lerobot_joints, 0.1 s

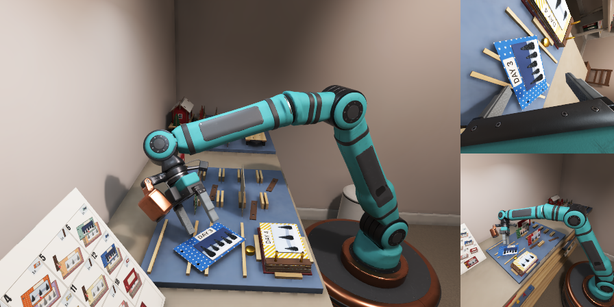R joints 78 28 77 38 99 -33, 356 -739 82, 51 48 -71, 52 48 70, 110. Base. Camera 970 -741 532, -92 10 -38, 9 99 5
{"j1.pos": 77.9, "j2.pos": 28.1, "j3.pos": 76.8, "j4.pos": 37.7, "j5.pos": 99.4, "j6.pos": -32.6, "grip.pos": 100, "forward.pos": 0.0, "left.pos": 0.0, "turn_left.pos": 0.0}

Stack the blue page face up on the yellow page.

{"j1.pos": 75.1, "j2.pos": 26.3, "j3.pos": 77.0, "j4.pos": 28.9, "j5.pos": 93.0, "j6.pos": -30.5, "grip.pos": 100, "forward.pos": 0.0, "left.pos": 0.0, "turn_left.pos": 0.0}
